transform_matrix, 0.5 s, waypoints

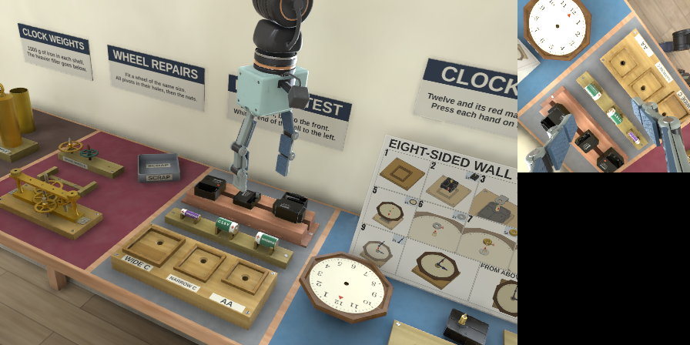R 576 -43 198, -1 0 -100, -100 -5 1, 85. Camera 163 -526 575, 55 66 -51, 80 -60 9
matrix: 0.051 -0.999 -0.010 0.576 -0.999 -0.051 -0.004 -0.043 0.003 0.010 -1.000 0.198; gripper: 0.085

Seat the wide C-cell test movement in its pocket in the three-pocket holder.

matrix: -0.686 -0.727 0.001 0.657 -0.727 0.686 -0.005 -0.015 0.003 -0.004 -1.000 0.133
